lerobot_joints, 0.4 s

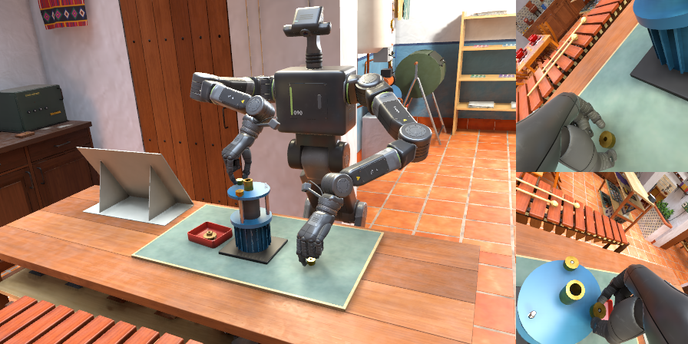R joints 102 14 -103 88 66 -88 106, 538 -42 1070, 0 1 -100, 87 -50 -1, 10, tips 12 29 124, 15 63 125, 7 45 63, -10 43 56, -22 42 51. L joints 63 39 -79 77 56 -44 25, 588 202 874, 0 0 -100, -94 34 0, 21, tips 15 -22 124, 15 -72 125, 7 -43 74, -10 -40 66, -21 -39 59. Torso joints 375. Base. Camera 1573 611 1519, -82 -47 -33, -47 88 -7
{"right_j1.pos": 101.5, "right_j2.pos": 14.1, "right_j3.pos": -103.4, "right_j4.pos": 88.5, "right_j5.pos": 65.7, "right_j6.pos": -88.5, "right_j7.pos": 105.8, "right_grip.pos": 11, "right_thumb_x.pos": 12.2, "right_thumb_y.pos": 28.9, "right_thumb_z.pos": 124.3, "right_index_x.pos": 15.2, "right_index_y.pos": 63.3, "right_index_z.pos": 125.0, "right_middle_x.pos": 6.9, "right_middle_y.pos": 45.1, "right_middle_z.pos": 63.0, "right_ring_x.pos": -10.5, "right_ring_y.pos": 42.6, "right_ring_z.pos": 56.0, "right_little_x.pos": -22.0, "right_little_y.pos": 41.8, "right_little_z.pos": 51.4, "left_j1.pos": 62.6, "left_j2.pos": 39.5, "left_j3.pos": -79.2, "left_j4.pos": 77.0, "left_j5.pos": 56.0, "left_j6.pos": -43.9, "left_j7.pos": 25.1, "left_grip.pos": 22, "left_thumb_x.pos": 14.6, "left_thumb_y.pos": -21.5, "left_thumb_z.pos": 124.5, "left_index_x.pos": 15.0, "left_index_y.pos": -71.9, "left_index_z.pos": 125.4, "left_middle_x.pos": 6.6, "left_middle_y.pos": -43.5, "left_middle_z.pos": 73.6, "left_ring_x.pos": -9.8, "left_ring_y.pos": -40.0, "left_ring_z.pos": 66.0, "left_little_x.pos": -21.4, "left_little_y.pos": -39.4, "left_little_z.pos": 59.4, "t1.pos": 374.7, "forward.pos": 0.0, "left.pos": 0.0, "turn_left.pos": 0.0}

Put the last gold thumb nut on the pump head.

{"right_j1.pos": 97.6, "right_j2.pos": -2.7, "right_j3.pos": -102.1, "right_j4.pos": 57.0, "right_j5.pos": 79.6, "right_j6.pos": -112.4, "right_j7.pos": 138.1, "right_grip.pos": 0, "right_thumb_x.pos": 17.2, "right_thumb_y.pos": 43.0, "right_thumb_z.pos": 120.4, "right_index_x.pos": 16.5, "right_index_y.pos": 52.3, "right_index_z.pos": 121.6, "right_middle_x.pos": 6.9, "right_middle_y.pos": 45.2, "right_middle_z.pos": 63.0, "right_ring_x.pos": -10.7, "right_ring_y.pos": 42.8, "right_ring_z.pos": 55.7, "right_little_x.pos": -21.6, "right_little_y.pos": 41.9, "right_little_z.pos": 51.4, "left_j1.pos": 62.3, "left_j2.pos": 39.3, "left_j3.pos": -79.2, "left_j4.pos": 76.7, "left_j5.pos": 55.6, "left_j6.pos": -43.5, "left_j7.pos": 25.3, "left_grip.pos": 14, "left_thumb_x.pos": 14.7, "left_thumb_y.pos": -26.8, "left_thumb_z.pos": 124.6, "left_index_x.pos": 15.0, "left_index_y.pos": -66.6, "left_index_z.pos": 125.6, "left_middle_x.pos": 6.6, "left_middle_y.pos": -43.4, "left_middle_z.pos": 73.6, "left_ring_x.pos": -9.8, "left_ring_y.pos": -39.9, "left_ring_z.pos": 65.9, "left_little_x.pos": -20.9, "left_little_y.pos": -39.5, "left_little_z.pos": 59.3, "t1.pos": 375.0, "forward.pos": 0.0, "left.pos": 0.0, "turn_left.pos": 0.0}
